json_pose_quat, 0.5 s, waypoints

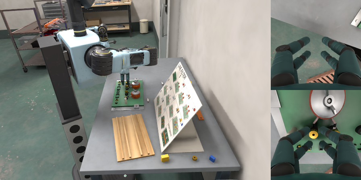R 319 119 47, 1 0 -100, -48 -88 0, 19, tips 18 -20 132, 19 16 131, -19 16 131, -19 -15 131. L 299 404 148, 0 0 -100, -16 -99 0, 25, tips 19 20 131, 19 -20 131, -19 -20 131, -19 20 131. Base. Camera -152 -980 713, 38 76 -53, 88 -47 -6
{"right": {"position": [0.319, 0.119, 0.047], "rotation": [0.001, -0.969, 0.247, -0.003], "gripper": 0.019, "thumb": [0.018, -0.020, 0.132], "index": [0.019, 0.016, 0.131], "middle": [-0.019, 0.016, 0.131], "ring": [-0.019, -0.015, 0.131]}, "left": {"position": [0.299, 0.404, 0.148], "rotation": [0.000, 0.997, -0.079, -0.002], "gripper": 0.025, "thumb": [0.019, 0.020, 0.131], "index": [0.019, -0.020, 0.131], "middle": [-0.019, -0.020, 0.131], "ring": [-0.019, 0.020, 0.131]}, "base": [0.000, 0.000, 0.000]}

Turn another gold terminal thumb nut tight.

{"right": {"position": [0.296, 0.130, 0.047], "rotation": [0.000, -0.969, 0.248, -0.002], "gripper": 0.015, "thumb": [0.018, -0.016, 0.132], "index": [0.019, 0.015, 0.131], "ring": [-0.019, -0.016, 0.131]}, "left": {"position": [0.298, 0.403, 0.149], "rotation": [-0.001, 0.997, -0.080, -0.002], "middle": [-0.019, -0.020, 0.130]}, "base": [0.000, 0.000, -0.001]}
